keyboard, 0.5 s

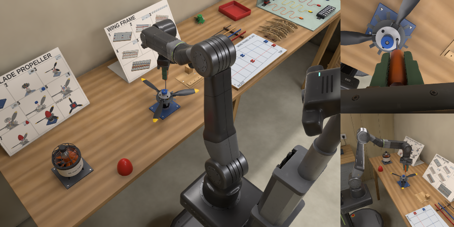R -21 873 1012, 0 100 0, 17 0 99, 20. Base. Camera 1068, 0 75 67, 100 0 0

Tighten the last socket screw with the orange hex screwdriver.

> r7 w1 e14 x20
